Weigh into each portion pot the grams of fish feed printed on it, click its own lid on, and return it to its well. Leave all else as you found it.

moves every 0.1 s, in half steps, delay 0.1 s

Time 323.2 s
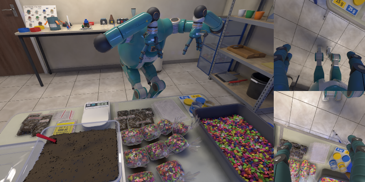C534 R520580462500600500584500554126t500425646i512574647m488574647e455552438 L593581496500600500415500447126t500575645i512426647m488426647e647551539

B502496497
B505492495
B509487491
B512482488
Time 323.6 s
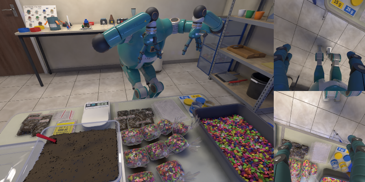C534 R518580459500600500584500554126t500425646i512574647m488574647e453552437 L591581493500600500415500447126t500575645i512426647m488426647e645551537

B514478485
B516474482
B518471480
R499500498 L499500498 B519468478
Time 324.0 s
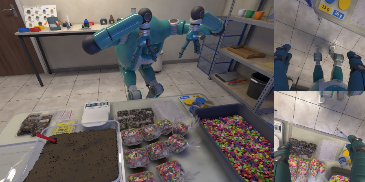C534 R507580449500600500587500549126t500425646i512574647m488574647e443552430 L582581479500600500412500452126t500575645i512426647m488426647e639551521

B521466477
B522463475
B523462474
B523461473
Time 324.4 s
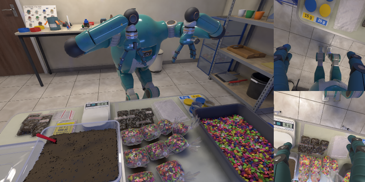C534 R491580433500600500590500543126t500425646i512574647m488574647e426552420 L567581458500600500409500458126t500575645i512426647m488426647e628551497

B524461473
B523462474
B522464475
B521465476
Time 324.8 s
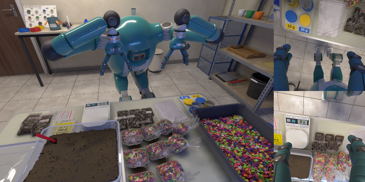C534 R471580418500600500593500536126t500425646i512574647m488574647e405552410 L549581437500600500406500465126t500575645i512426647m488426647e613551471

B520467477
B519470479
B517473482
B514477484
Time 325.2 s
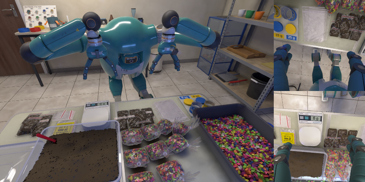C534 R454580407500600500596500530126t500425646i512574647m488574647e387552403 L533581420500600500404500472126t500575645i512426647m488426647e598551449

B512481487
B509486490
B506490493
B503495496
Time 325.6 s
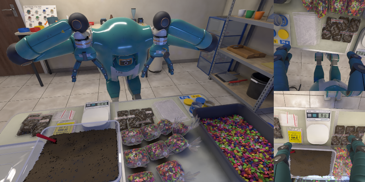C534 R444580401500600500597500526126t500425646i512574647m488574647e376552399 L524581411500600500403500475126t500575645i512426647m488426647e589551437

hold
hold
hold
hold
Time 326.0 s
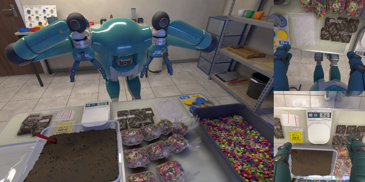C534 R443580401500600500597500526126t500425646i512574647m488574647e374552399 L523581411500600500403500475126t500575645i512426647m488426647e587551435

hold
R504500494500508500500t500508500i500492500m500492500 L515508499500494500500t500492500i500508500m500508500e517494516
R506498486500518500500t500512500i500488500m500488500e500486500 L533518499500488500500t500488500i500512500m500512500e533484535
R510496475500530500500t500511500i500489500m500489500e497470504 L560532499500480500500t500489500i500511500m500511500e550470560
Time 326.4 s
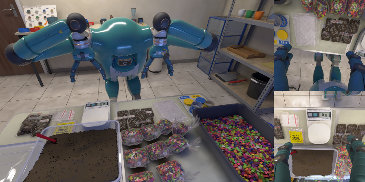C534 R444580400500600500598500522123t500429646i512569647m488569647e374552399 L525582411500600500404500473123t500571646i512430647m488430647e589551436

R512496465500540500500t500509499i500490499m500490499e498462505 L582542499500472500500t500491499i500511499m500511499e564466582
R513496460500548500500t500507500i500489500m500489500e504462503 L597548498500468500500t500493500i500511500m500511500e563482589
R515494459500550500500t500506500i500489500m500489500e508472498 L601552496500466500500t500494500i500511500m500511500
R516494456499552498500t500506500i500488500m500488500e510476497 L604554497500464500500t500494500i500512500m500512500
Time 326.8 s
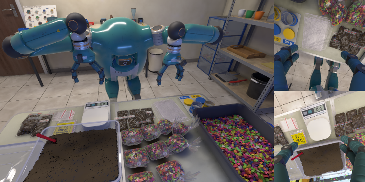C534 R446579392500600501600500491097t500441646i512555647m488555647e374545399 L543591410500600501411500454097t500559646i512445647m488445647e601546452

R516496456499552498500t500507500i500489500m500489500e517482494 L604554497500464500500t500493500i500505500m500505500
R516496456500552500500t500507500i500496500m500496500e520488490 L602554498499466498500t500493500i500505500m500505500
R517496458500552500500t500508500i500496500m500496500 L602554498499466498500t500492500
R514494457498552501500t500508500 L599550497497466499500t500501500i500503500m500503500
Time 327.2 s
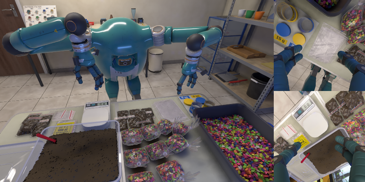C534 R450578383500600501589500454079t500449646i512545647m488545647e378541398 L565603409500600501426500432081t500551646i512453647m488453647e609547467

R515496459498550501500t500499500i500496500m500496500 L590548497498468501500t500497500i500507500m500507500
R515496459500552500500t500499500i500499500m500499500 L569536499500476500500t500497500i500501500m500501500
R516496456500552500500t500503500 L545524500500486500500i500503500m500503500
R516496456500552500500i500497500m500497500 L521510498499494498500i500498500m500498500
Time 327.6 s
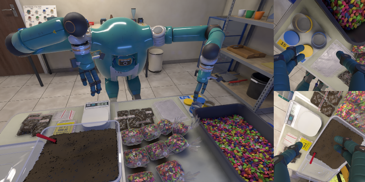C534 R453577374500600501565501424074t500451646i512542647m488542647e383540395 L582612409499600500442500419074t500548646i512457647m488457647e612548477

R515496459500550500500t500503500i500501500m500501500e522492491 Li500498500m500498500
R515496459497550499500t500502500i500498500m500498500e521476496 L500500500e501502502
R514496462497546499500i500501500m500501500e521478496
R511496472500534500500i500501500m500501500e518490496
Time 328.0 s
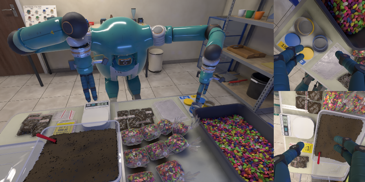C534 R456576365500600500532500405069t500456646i512542647m488542647e388538393 L584613409500600500443500418074t500547646i512456647m488456647e612547478

R506496481500522500500e512496496
R502500490e504500498
R501502497500504500500e500500500
hold
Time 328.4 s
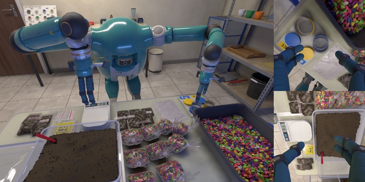C534 R458575361500600500518500402069t500456646i512542647m488542647e391537392 L584613409500600500443500418074t500547646i512455647m488455647e612548478

hold
hold
hold
R490508498498500505500t500508500i500492500m500492500 L497508499
R475522495496500513500t500512500i500488500m500488500 L496516497
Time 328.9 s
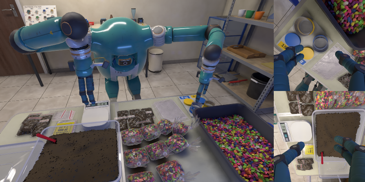C534 R458575361500600500518500402069t500456646i512542647m488542647e391537392 L584613409500600500443500418074t500547646i512455647m488455647e612548478

R457540490495500525500t500512500i500488500m500488500 L494530496
R443554488494500532500t500512500i500488500m500488500e493496504 L494540496
R435564486492500538500t500512500i500488500m500488500e497490504 L494546496
R429566484491500540500t500505499i500496499m500496499e497490504 L496546497
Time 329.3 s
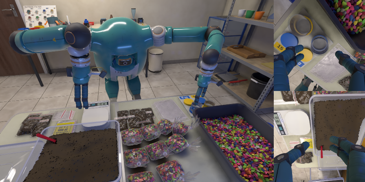C534 R449583359484599497518500402045t500469646i512530647m488530647e390537392 L583619408500600500443500418074t500547646i512455647m488455647e612550476

R427568483491500540500t500503500i500497500m500497500e504502498 L498542501
R429566484491500540500t500504499i500498499m500498499e507504496 L500530500
R428572485491500540500t500509498i500493499m500493499e508514494 L500524500
R429568484491500540500t500502500i500499500m500499500e513518491 L501512497
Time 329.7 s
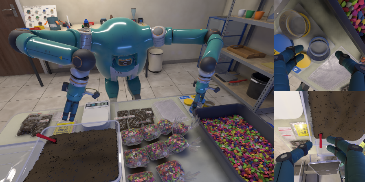C534 R433597356456589491518499402031t500476646i512524647m488524647e390537392 L582628408500600500443500418074t500547646i512455647m488455647e612554475

R434566484493500535500t500505498i500496499m500496499
R440562488494500528500t500497501i500500501m500500501 L500502500
R453554490496500518500
R463548494
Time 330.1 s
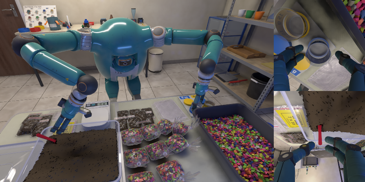C534 R418611352435574486518498402022t500481644i512520646m488520646e392542391 L582629408500600500443500418074t500547646i512455647m488455647e612555475

R478534496
R485520496
R493510499
hold
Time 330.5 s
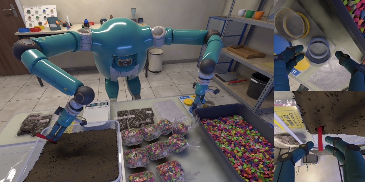C534 R412619351432572486518498402026t500478645i512521647m488521647e391546391 L582629408500600500443500418074t500547646i512455647m488455647e612555475

hold
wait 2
R496504497t500504500i500496500m500496500 Lt500496500i500504500m500504500
R491510496t500503499i500497499m500497499 Li500505500m500505500
R484518495501502502500t500503500i500496500m500496500 Lt500496500
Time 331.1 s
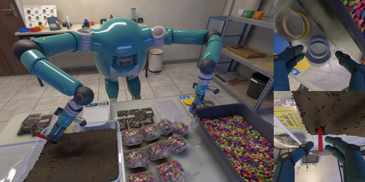C534 R412619351432572486518498402025t500479645i512520647m488520647e390546391 L582629408500600500443500418073t500546646i512456647m488456647e612555475

R479522493t500503499i500497499m500497499 Lt500495500i500505500m500505500
R479522493500502500500t500508498i500494498m500494498 Li500505500m500505500
R481518494t500501500i500498500m500498500 Lt500495500i500505500m500505500
R487512497i500501501m500501501 Lt500495500i500505500m500505500
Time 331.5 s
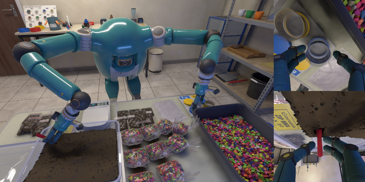C534 R408623350432572487517498401017t500482645i512517646m488517646e389549391 L582629408500600500443500418063t500541646i512461647m488461647e612555475

R493506499 Lt500495500i500505500m500505500
Rt500498501 Lt500495500i500505500m500505500
Rt500498501i500501500m500501500 Lt500495500i500505500m500505500
R500502500 Lt500494500i500505500m500505500
